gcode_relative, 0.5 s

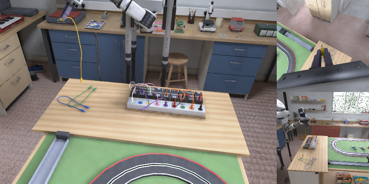R 715 -371 548, 44 -46 -77, -73 -68 -1, 11. Base. Camera 1761 160 890, -80 -11 -58, -15 99 2

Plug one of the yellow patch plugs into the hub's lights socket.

G91 G1 X0.0 Y0.0 Z0.0 A0.0 B0.0 C0.0 S0.0
